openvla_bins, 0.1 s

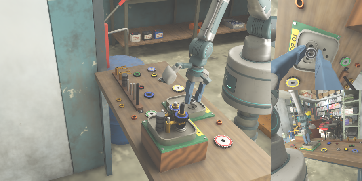R 240 44 1305, -12 88 46, -93 6 -36, 33. Base. Camera 1567, 0 -86 -51

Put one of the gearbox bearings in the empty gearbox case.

130 131 128 128 128 129 66 128 128 128
